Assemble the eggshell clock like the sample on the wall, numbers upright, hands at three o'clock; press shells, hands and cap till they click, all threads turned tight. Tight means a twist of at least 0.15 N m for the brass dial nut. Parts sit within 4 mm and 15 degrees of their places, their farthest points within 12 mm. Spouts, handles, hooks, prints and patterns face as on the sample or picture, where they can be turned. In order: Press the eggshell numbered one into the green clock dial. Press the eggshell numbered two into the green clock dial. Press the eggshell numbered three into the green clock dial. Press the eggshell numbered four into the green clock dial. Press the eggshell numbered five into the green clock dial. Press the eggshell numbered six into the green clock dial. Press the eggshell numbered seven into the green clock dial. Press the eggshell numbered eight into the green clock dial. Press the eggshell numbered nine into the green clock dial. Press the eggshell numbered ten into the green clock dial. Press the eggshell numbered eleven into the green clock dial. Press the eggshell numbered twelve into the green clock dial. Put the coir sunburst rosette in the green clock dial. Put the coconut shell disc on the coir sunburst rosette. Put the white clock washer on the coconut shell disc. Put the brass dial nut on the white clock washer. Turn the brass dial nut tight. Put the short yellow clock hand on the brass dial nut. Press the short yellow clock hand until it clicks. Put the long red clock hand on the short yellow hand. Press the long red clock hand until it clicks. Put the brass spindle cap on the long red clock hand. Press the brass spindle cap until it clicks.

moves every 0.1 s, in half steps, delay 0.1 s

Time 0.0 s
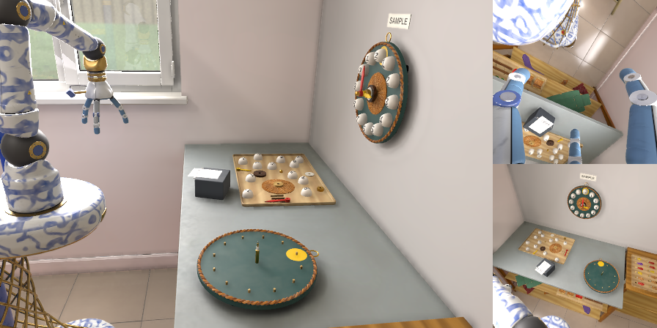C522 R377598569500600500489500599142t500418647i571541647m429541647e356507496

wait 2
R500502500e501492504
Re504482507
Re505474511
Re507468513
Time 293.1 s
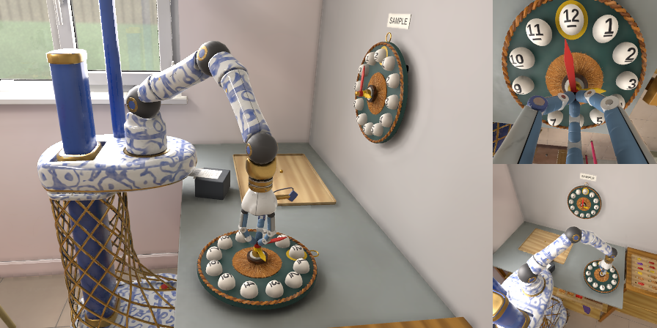C522 R510641459500600499476499403004t500491646i509505646m490505646e477535521

R500504500502516500500t500508496i487493492m513493493
R500504502502512500500t500509495i486492491m514493492
Rt500510495i485492491m515492491
Rt500511494i484491490m516491490
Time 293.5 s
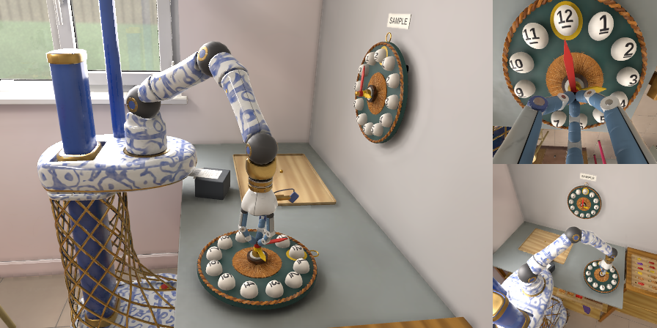C522 R510641459500600500469500405004t500491645i509505646m490505646e478535521

Ri483491489m517491489
Rt500512493i482490488m518490488
R500506500500502500500t500513493i481489487m519490488
R500506500500504500500t500514492i480489486m520489487
R500512502i479488485m521489485
R500516502t500515491i478488484m522488485
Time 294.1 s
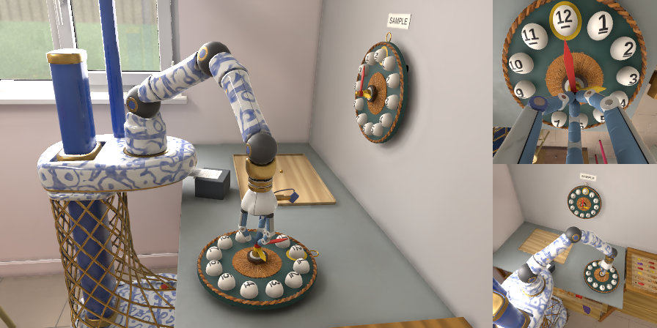C522 R510641459500600500467500406004t500491645i509505646m490505646e478535521

R500522502t500516490i477487483m523487484
R500526500t500517490i476487482m524487483
R500526502t500518489i475486481m524486482
Ri475486480m525486481
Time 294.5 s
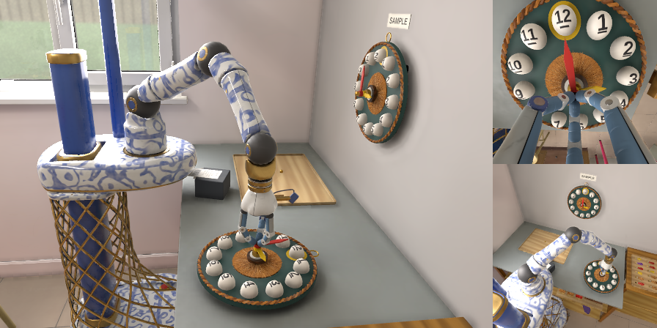C522 R510641459501600499467499406004t500491645i509505646m490505646e478535521

Rt500519488i474485479m526485480
Rt500520487i473485478m527485479
R500524502
R500518502t500513492i480489486m520489486
R500510502t500499498i496498496m504498496
R500506502t500489501i508505500m493505500
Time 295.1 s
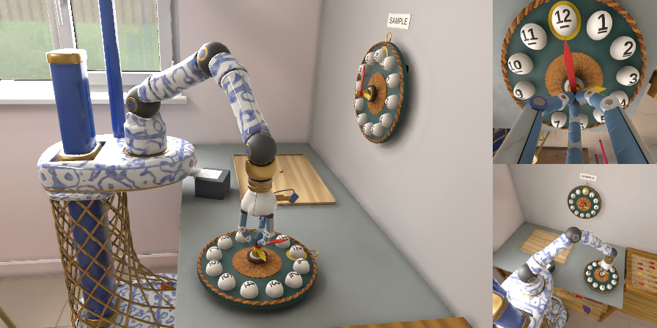C522 R510641459500600499467499406004t500491645i509505646m490505646e478535521

R500498504t500487502i510507501m491506501
R502476510t500486503i512507502m489507502
R505458520t500495501i507504501m494503501
R510462552i502501500m498501500
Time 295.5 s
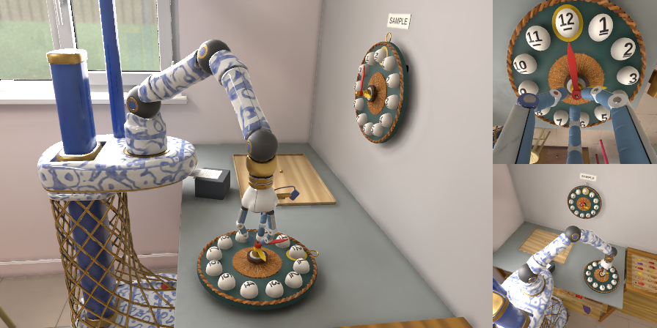C522 R510636462500600500467500406029t500477647i520511647m481511646e477532524

R515478586t500502500i499500500m501500500e504460564
R519492603500498500500i499499500
R519502607
R519508607
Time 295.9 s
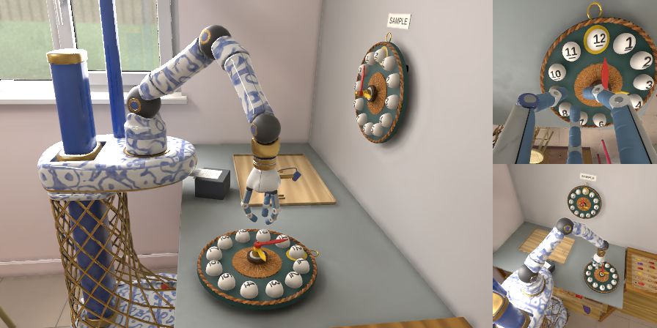C522 R514634483501600499468500405027t500479647i519511646m481511646e477523539

R519510607502498502500
R519510607
R519512607
R519514605
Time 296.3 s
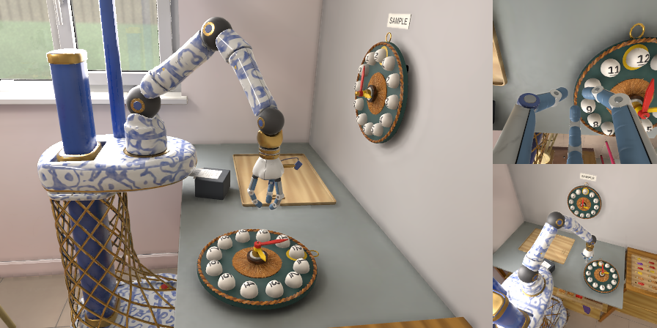C522 R518636504500600500469500405027t500479647i519511646m482511646e477520549

R519516605
R519514605500498500500
R519514607
R519514607
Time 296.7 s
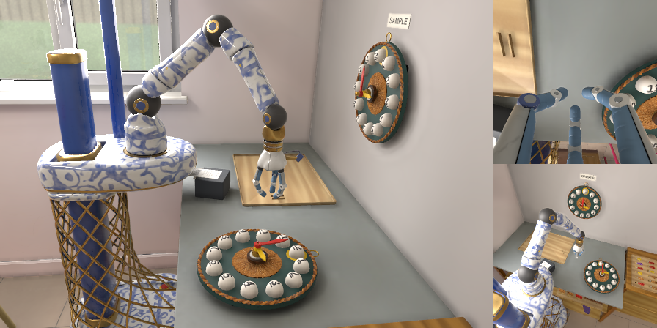C522 R523640530500600499469499405027t500479647i519511646m482511646e477519565

R519514605
R517514606502498500500
R517516606
R519516605
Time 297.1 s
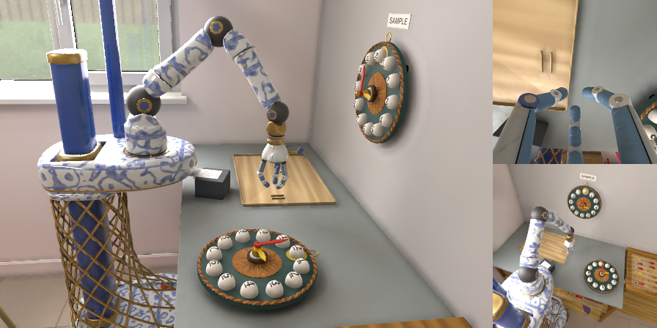C522 R527642551500600500470500405027t500479647i519511646m482511646e477520575

R519514607500498500500
R519514607
R519514605
R519514605
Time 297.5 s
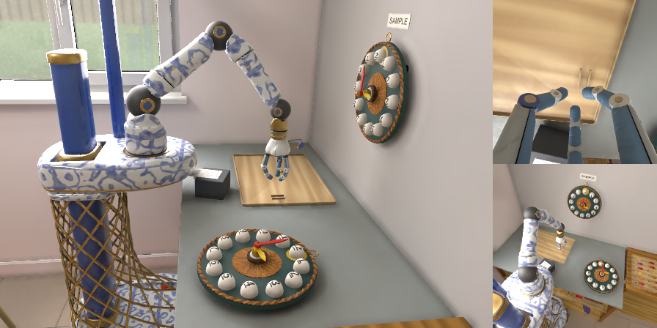C522 R531646575500600499471499404027t500479647i519511646m482511646e476524588

R519514605502498500500
R517514606
R517514606
R519514605
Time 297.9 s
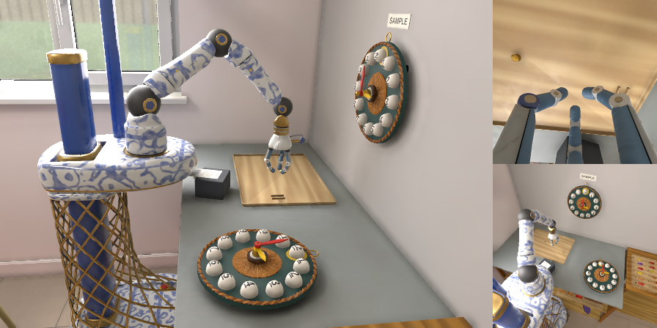C522 R536649602500600499472499404027t500479647i519511646m482511646e475533603

R519514603
R517514594502498500500
R512510578
R510506558
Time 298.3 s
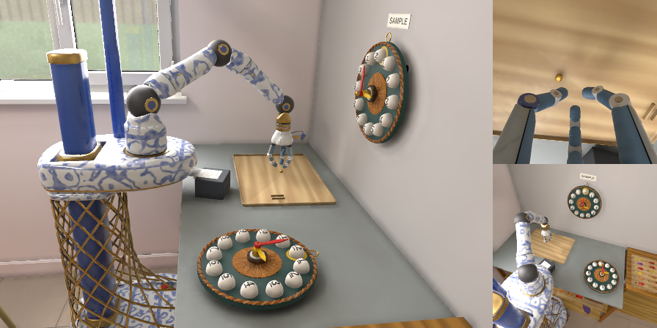C522 R540652622499600500473499404027t500479647i519511646m482511646e475542611

R507504536500498498500
R502502516
hold
hold
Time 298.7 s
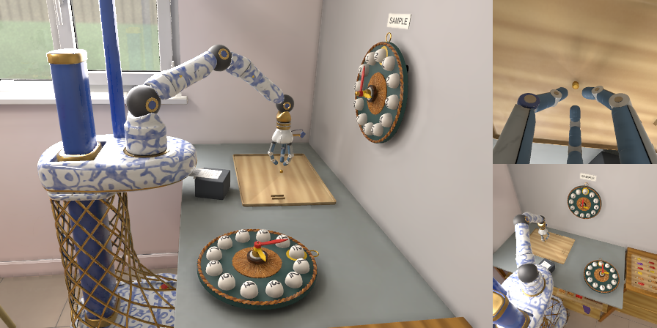C522 R541653627500600499474499404027t500479647i519511646m482511646e474545613

hold
hold
R506524500
R508546500
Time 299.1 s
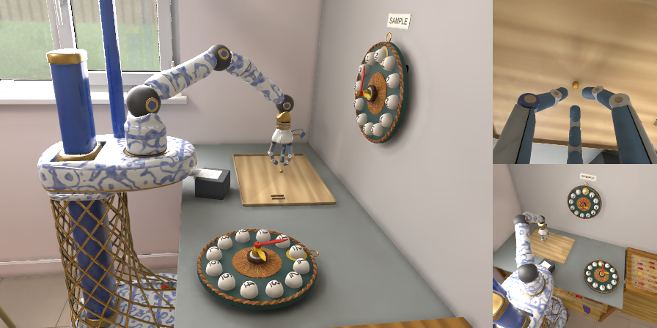C522 R541653627500600500474500404027t500479647i519511646m482511646e474545613

R506546498
R502532498
R500516500
hold
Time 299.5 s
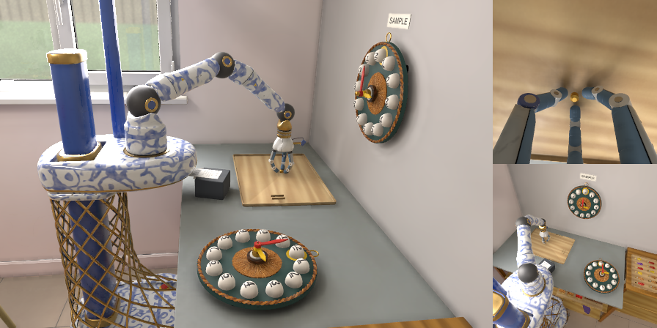C522 R542662627500600499474500404027t500479647i519511646m482511646e477552614

hold
Rt500503500i498499500m502499500
Rt500505500i496498500m503498500
Rt500505500i496498500m504498500
Rt500505500i496498500m504497500
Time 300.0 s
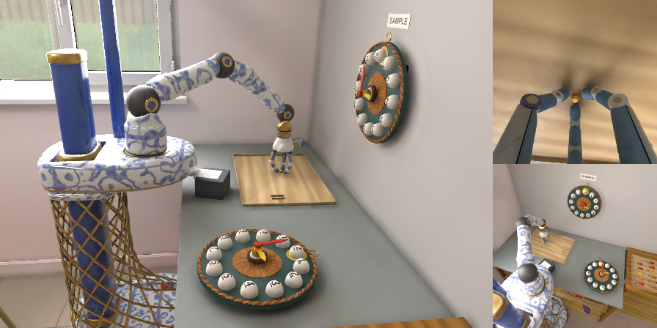C522 R542662627500600500474500404021t500483647i517509647m483510646e477552614

Rt500505500i496498500m504497500
Rt500505500i496498500m504497500
Rt500505500i496498500m504498500
Rt500501500i496497500m501500500
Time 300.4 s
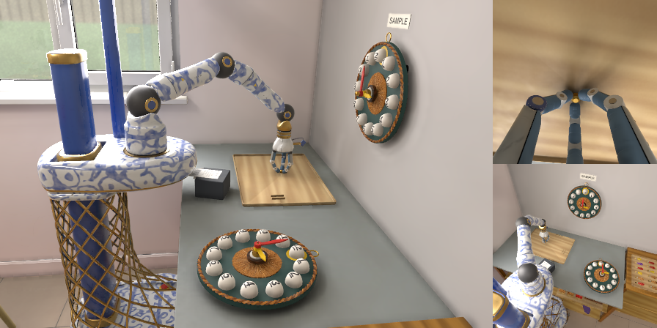C522 R542662627500600500474500404011t500488647i513507647m487507647e477552614

R500502498t500503498i496498498m503498498
Rt500506496i493496495m508495495
R500498498t500507496i492496495m509495495
R498478492
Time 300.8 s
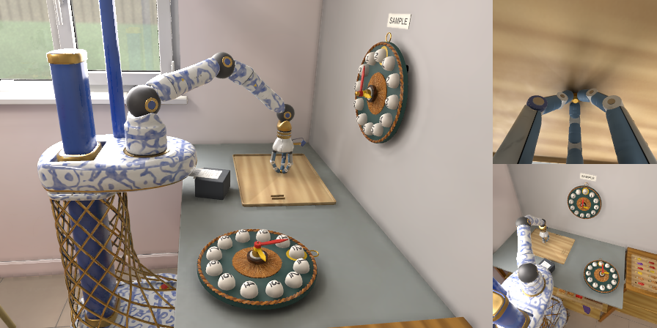C522 R542662627500600500474500404009t500489646i511507646m488507646e477552613

R495458478
R490456446
R485466414
R483476398
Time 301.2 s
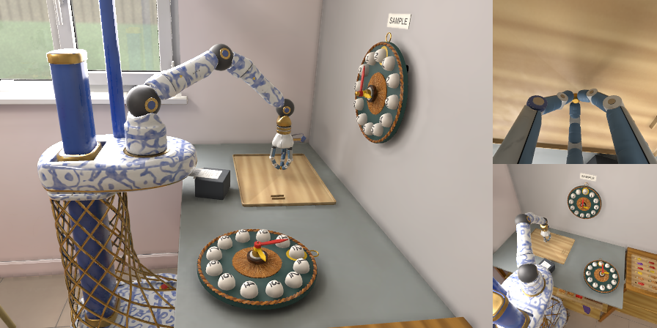C522 R540654615501600500474500404009t500489646i511507646m488507646e476541609

R481482395
R481484393e503460458
R481484395
R481484395
